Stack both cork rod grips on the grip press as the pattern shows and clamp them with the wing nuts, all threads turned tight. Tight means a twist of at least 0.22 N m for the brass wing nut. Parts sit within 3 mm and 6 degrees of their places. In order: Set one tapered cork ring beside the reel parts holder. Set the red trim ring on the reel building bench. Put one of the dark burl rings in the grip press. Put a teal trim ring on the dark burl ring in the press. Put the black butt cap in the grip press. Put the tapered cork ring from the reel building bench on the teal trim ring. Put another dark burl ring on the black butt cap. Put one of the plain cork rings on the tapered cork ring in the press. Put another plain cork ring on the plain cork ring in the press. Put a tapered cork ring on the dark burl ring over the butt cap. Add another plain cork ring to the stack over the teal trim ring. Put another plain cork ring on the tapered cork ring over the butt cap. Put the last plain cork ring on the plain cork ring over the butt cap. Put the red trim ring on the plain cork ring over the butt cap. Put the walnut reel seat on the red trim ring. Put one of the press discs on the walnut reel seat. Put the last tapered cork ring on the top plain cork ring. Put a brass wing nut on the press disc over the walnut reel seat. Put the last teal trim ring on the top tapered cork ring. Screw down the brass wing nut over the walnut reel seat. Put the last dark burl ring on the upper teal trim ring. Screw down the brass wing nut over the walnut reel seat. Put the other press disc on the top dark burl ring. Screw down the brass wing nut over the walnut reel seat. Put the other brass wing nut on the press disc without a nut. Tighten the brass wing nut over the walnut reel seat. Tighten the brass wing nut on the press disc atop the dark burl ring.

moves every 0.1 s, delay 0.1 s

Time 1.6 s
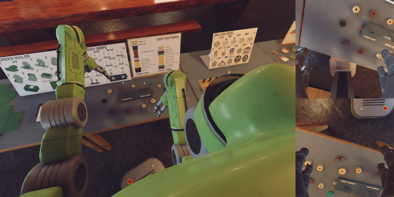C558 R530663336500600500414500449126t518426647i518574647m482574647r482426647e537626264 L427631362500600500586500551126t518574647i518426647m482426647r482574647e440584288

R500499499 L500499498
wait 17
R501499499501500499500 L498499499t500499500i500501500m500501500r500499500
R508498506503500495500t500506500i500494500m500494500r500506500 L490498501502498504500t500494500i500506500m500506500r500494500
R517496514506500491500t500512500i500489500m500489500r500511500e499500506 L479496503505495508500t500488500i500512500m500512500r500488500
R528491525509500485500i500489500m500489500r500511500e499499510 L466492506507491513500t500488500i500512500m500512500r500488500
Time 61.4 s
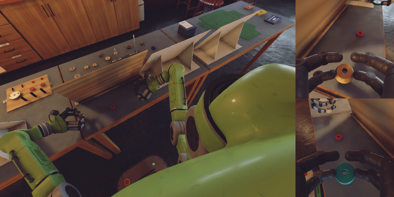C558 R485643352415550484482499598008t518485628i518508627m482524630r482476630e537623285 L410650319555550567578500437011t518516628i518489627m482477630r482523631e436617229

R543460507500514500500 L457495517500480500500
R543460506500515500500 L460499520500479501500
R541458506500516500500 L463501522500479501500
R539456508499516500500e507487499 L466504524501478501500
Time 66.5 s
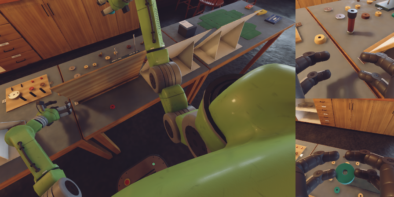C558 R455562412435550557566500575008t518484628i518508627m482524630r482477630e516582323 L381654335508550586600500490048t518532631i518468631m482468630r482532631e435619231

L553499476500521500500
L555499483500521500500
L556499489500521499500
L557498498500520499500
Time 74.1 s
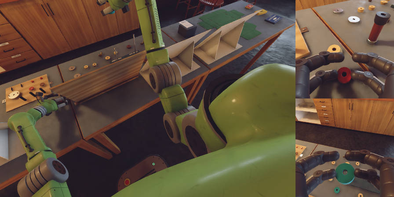C558 R455562412435550557566500575008t518484628i518508627m482524630r482477630e516582323 L366659353504550586600500496014t518520629i518490628m482480631r482519630e420616246

L501492498t500508501m500488500r500512501
L500486497m500493501r500507501
L500476498500499500500m500497500r500502500
L500468498500497500500
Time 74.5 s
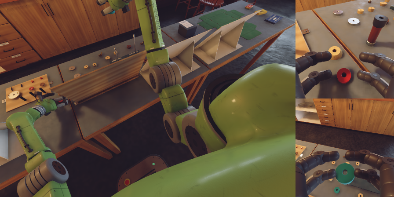C558 R455562412435550557566500575008t518484628i518508627m482524630r482477630e516582323 L366656352504550586600500496045t518531631i518470631m482469631r482531631e421616245

L500457500500496500500
L500450501500495500500
L500446502500494500500
L499445502500493500500
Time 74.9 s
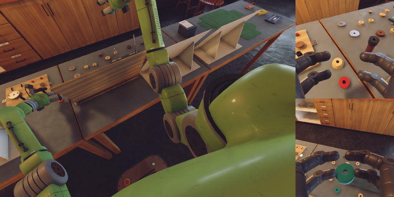C558 R455562412435550557566500575008t518484628i518508627m482524630r482477630e516582323 L366640352499550586600500501046t518531631i518469631m482469631r482531631e423611244

L499445502500493500500
L499445503500492500500
L499445504500492500500
L499445504500492500500
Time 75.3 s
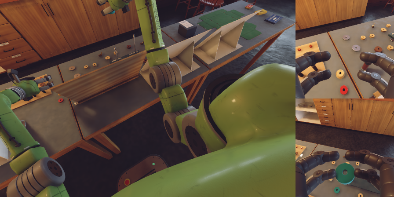C558 R455562412435550557566500575008t518484628i518508627m482524630r482477630e516582323 L365618353490550586599500512046t518531631i518469631m482469631r482531631e424604245

L499446503500492500500
L499446503500491500500e496480512
L499446503500492500500e495480514
L499445503500493500500e493479517
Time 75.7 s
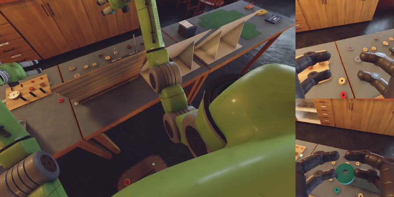C558 R455562412435550557566500575008t518484628i518508627m482524630r482477630e516582323 L364596355480550584597499523046t518531631i518469631m482469631r482531631e424595249

L499444503500493500500e492477518
L500447503500494500500
L500454502500495501500
L500462501500497501500
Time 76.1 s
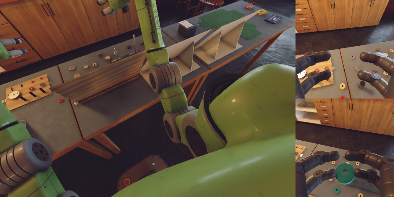C558 R455562412435550557566500575008t518484628i518508627m482524630r482477630e516582323 L363575357472551582595499532046t518531631i518469631m482469631r482531631e421586255

L500473500500498500500
L500481499
L500491499
hold
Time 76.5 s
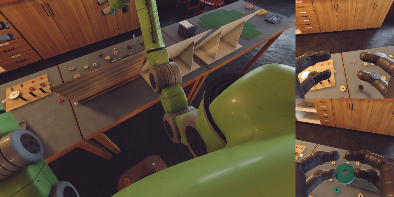C558 R455562412435550557566500575008t518484628i518508627m482524630r482477630e516582323 L363563357469551581593500536046t518531631i518469631m482469631r482531631e420578258

hold
hold
B500500498
B500500494
B500500487
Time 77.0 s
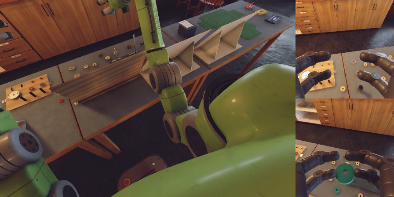C558 R455562412435550557566500575008t518484628i518508627m482524630r482477630e516582323 L363562357469551581593500536046t518531631i518469631m482469631r482531631e419578259

B500500479
B500500472
B499499465
B499499458
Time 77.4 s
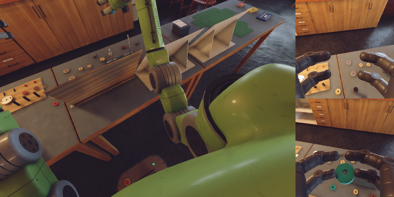C558 R455562412435550557566500575008t518484628i518508627m482524630r482477630e517582323 L363562357470551581593500536046t518531631i518469631m482469631r482531631e420578259

B499499451
B500500445
B499499440
B499499435
